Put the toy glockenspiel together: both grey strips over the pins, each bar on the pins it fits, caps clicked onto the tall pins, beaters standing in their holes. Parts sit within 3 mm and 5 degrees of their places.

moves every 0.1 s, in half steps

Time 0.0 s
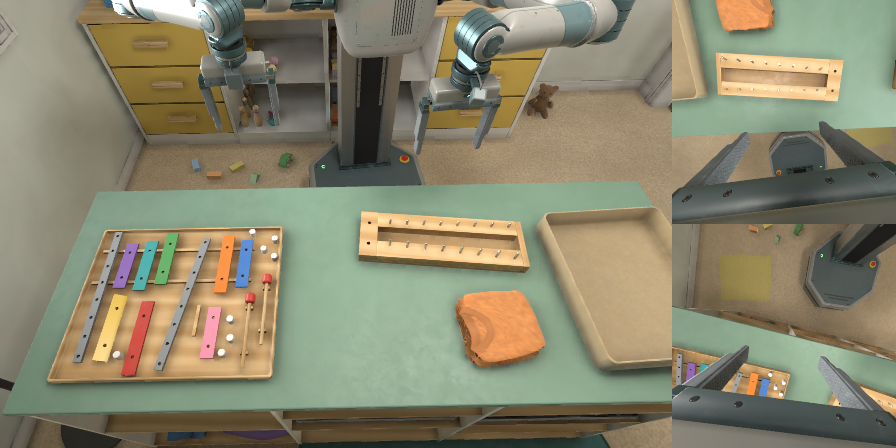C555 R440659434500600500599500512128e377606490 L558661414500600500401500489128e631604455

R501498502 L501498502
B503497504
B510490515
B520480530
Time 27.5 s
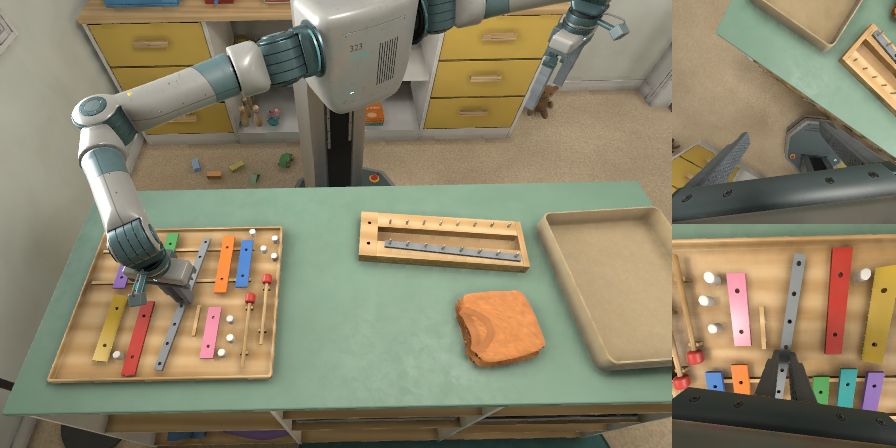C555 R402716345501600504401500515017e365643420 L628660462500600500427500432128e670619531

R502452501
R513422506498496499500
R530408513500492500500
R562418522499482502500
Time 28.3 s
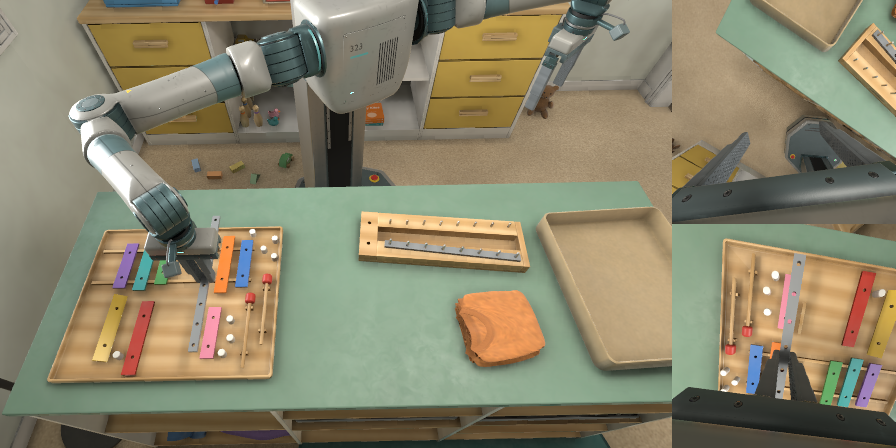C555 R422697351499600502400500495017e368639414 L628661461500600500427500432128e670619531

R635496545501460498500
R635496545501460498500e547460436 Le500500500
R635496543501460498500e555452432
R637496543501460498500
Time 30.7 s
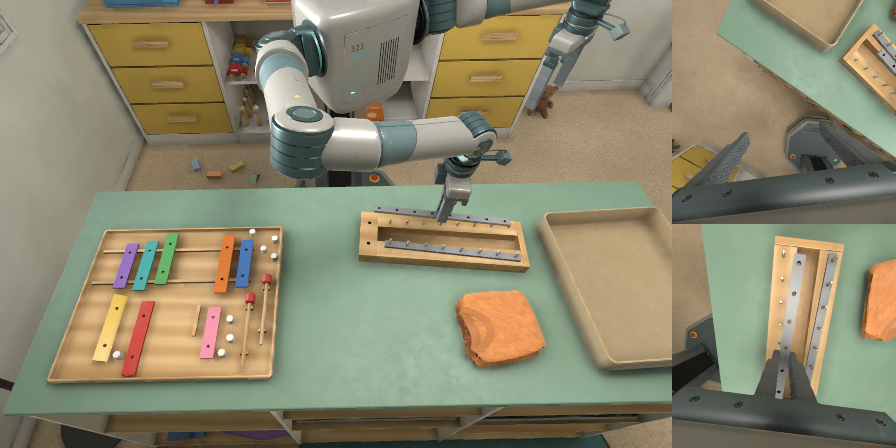C555 R561697392499600500489500401017e482611369 L629661462500600500427500432128e670618531

R544540515501486498500
R515532504
hold
hold
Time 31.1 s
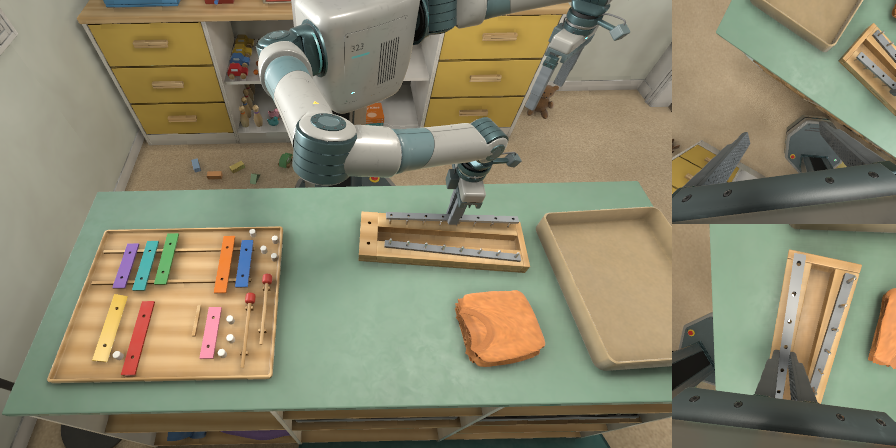C555 R567703394500600501495501400017e488615369 L629661462500600500427500432128e670618531

hold
hold
hold
hold
R496498499
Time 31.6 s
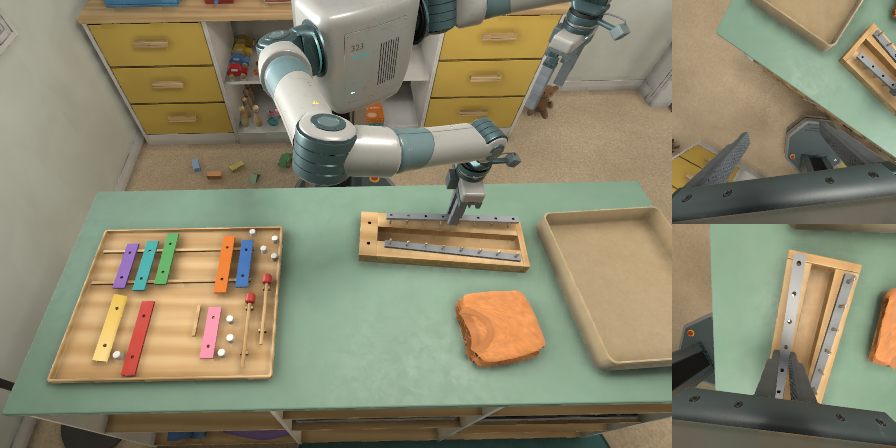C555 R567703394500600501495501400017e488615369 L629661462500600500427500432128e670618531

R494498498
hold
hold
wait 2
R499498502
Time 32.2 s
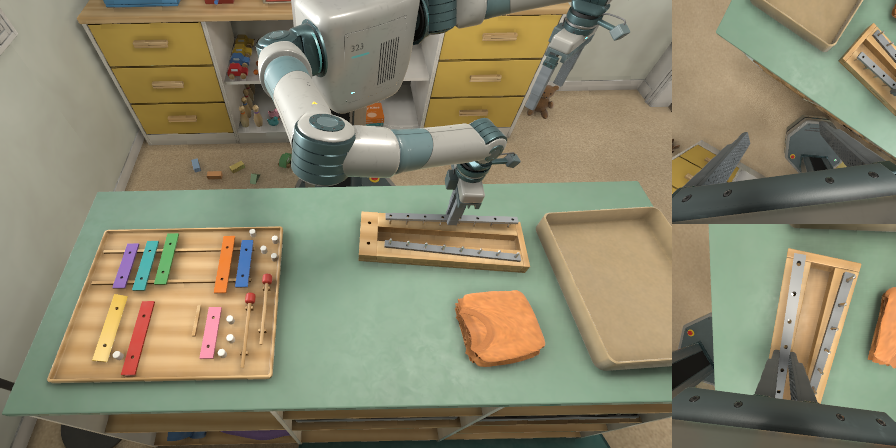C555 R567703394500600501495501400017e488615369 L629661462500600500427500432128e670618531

R501502502
R501506504
R501510502
R499510502
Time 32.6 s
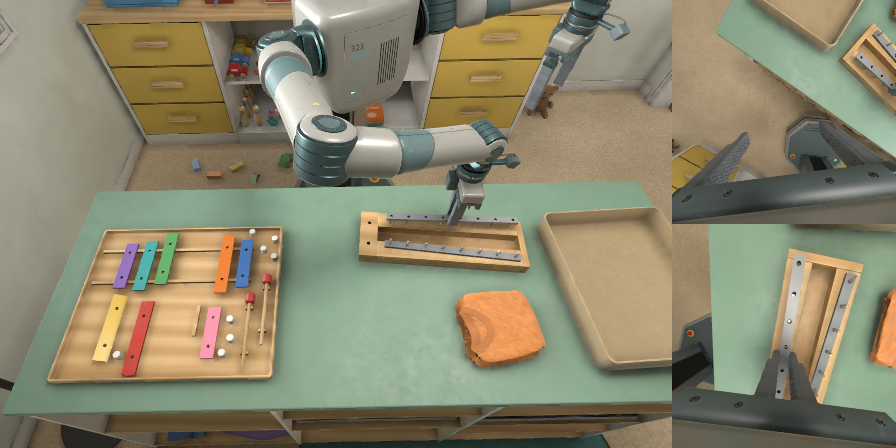C555 R568704394500600501495501400017e489616369 L629661462500600500427500432128e670618531

R498510501
R496512501
R496512501
R498512501
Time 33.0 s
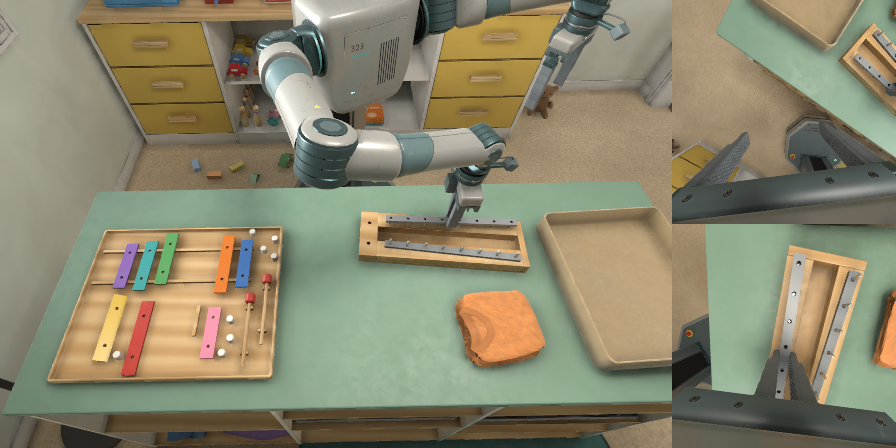C555 R567706394500600501495501400017e489617369 L629661462500600500427500432128e670618531

R498510501
R498510501
R498510499
R498512499
